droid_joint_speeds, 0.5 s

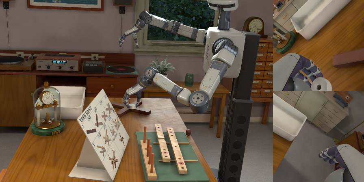R joints 98 51 -81 97 -110 79 -133, 626 -246 363, 0 0 -100, 100 0 0, 96, tips 15 -12 123, 21 106 124, 4 106 125, -13 107 122, -28 104 102. L joints 29 36 -35 107 24 -79 39, 571 214 96, -1 0 -100, -100 0 1, 33, tips 15 -22 124, 21 -70 126, 4 -70 126, -13 -64 122, -28 -66 109. Torso joints 742. Base. Camera 509 1983 747, 2 -95 -30, -100 -4 5

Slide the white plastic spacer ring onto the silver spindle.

[0.00, 0.00, 0.00, 0.00, 0.00, 0.00, 0.00, 0.00, 0.000, 0.000, 0.000, 0.000, 0.000, 0.000, 0.000, 0.000, 0.000, 0.000, 0.000, 0.000, 0.000, 0.000, 0.000, 0.35, -0.55, -0.27, -0.36, -0.26, -0.19, 0.14, 0.80, -0.001, -0.004, 0.000, 0.000, 0.000, 0.000, 0.000, 0.000, 0.000, 0.000, 0.000, 0.000, 0.000, 0.000, 0.000, 0.001, 0.000, 0.000, 0.000]
